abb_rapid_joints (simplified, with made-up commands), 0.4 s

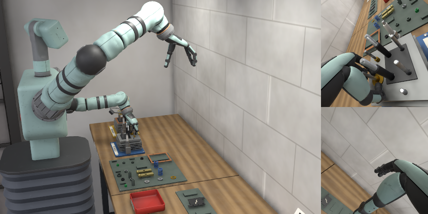R joints 130 79 -96 89 -106 95 -172, 484 -282 1465, 0 0 -100, 100 0 0, 81, tips 13 -10 103, 18 89 104, 3 90 105. L joints 9 48 -3 85 106 -87 -36, 411 390 950, 0 0 -100, -52 85 0, 11, tips 14 -22 91, 15 -54 92, 6 -38 52. Torso joints 405. Base. Camera 85 -1639 1756, 22 93 -30, 97 -24 -3
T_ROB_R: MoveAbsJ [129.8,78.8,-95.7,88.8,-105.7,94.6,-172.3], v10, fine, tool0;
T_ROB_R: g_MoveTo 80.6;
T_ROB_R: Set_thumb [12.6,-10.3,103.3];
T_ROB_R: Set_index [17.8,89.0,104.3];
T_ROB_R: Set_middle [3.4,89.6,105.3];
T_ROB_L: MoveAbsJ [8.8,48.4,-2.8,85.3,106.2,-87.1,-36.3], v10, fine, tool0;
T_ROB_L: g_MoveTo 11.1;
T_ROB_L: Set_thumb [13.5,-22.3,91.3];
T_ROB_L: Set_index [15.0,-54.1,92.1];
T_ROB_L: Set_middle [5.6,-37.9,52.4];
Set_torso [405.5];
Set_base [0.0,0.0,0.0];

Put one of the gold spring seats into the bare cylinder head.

T_ROB_L: g_MoveTo 8.5;
T_ROB_L: Set_thumb [13.5,-22.8,90.8];
T_ROB_L: Set_index [15.0,-53.6,91.6];
T_ROB_L: Set_middle [5.6,-38.0,52.8];
Set_base [0.0,0.1,0.0];
